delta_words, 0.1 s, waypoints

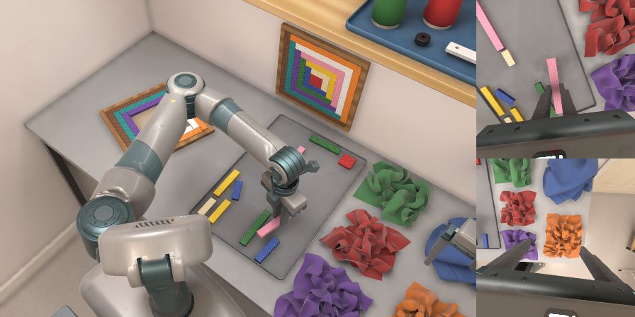R 452 891 329, 0 100 0, 72 0 -70, 128. L 110 1104 592, 1 100 0, 60 0 -80, 21. Camera 1172, -1 81 59, 100 1 0

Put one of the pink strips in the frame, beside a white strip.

R right 0 tipaway 0 L left 84 up 2 away 111 tipaway 1 cw 23 tipright 1 close 21
